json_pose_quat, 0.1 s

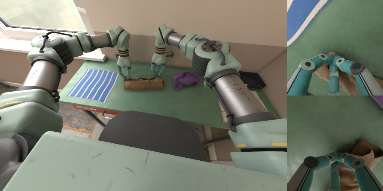R 608 6 778, -10 -2 -99, -99 -1 10, 0, tips 0 -2 145, 2 7 148, -10 5 151. L 537 201 777, -17 -4 -98, 97 -17 -16, 0, tips 0 3 148, 9 -6 147, -4 -5 149. Base. Head 10 56. Camera 97 14 1247, 55 10 -83, 17 -99 0
{"right": {"position": [0.608, 0.006, 0.778], "rotation": [0.044, 0.711, -0.702, -0.028], "gripper": 0.000, "thumb": [0.000, -0.002, 0.145], "index": [0.002, 0.007, 0.148], "middle": [-0.010, 0.005, 0.151]}, "left": {"position": [0.537, 0.201, 0.777], "rotation": [0.040, -0.761, -0.643, 0.077], "gripper": 0.000, "thumb": [0.000, 0.003, 0.148], "index": [0.009, -0.006, 0.147], "middle": [-0.004, -0.005, 0.149]}, "base": [0.000, 0.000, 0.000], "head": [0.173, 0.976]}

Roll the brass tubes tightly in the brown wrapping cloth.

{"right": {"position": [0.603, 0.004, 0.770], "gripper": 0.053, "thumb": [0.000, 0.026, 0.125], "index": [-0.033, -0.019, 0.109], "middle": [0.034, -0.020, 0.108]}, "left": {"position": [0.533, 0.201, 0.771], "rotation": [0.040, -0.760, -0.644, 0.077], "gripper": 0.052, "thumb": [0.000, -0.030, 0.122], "index": [-0.027, 0.016, 0.113], "middle": [0.035, 0.020, 0.108]}}
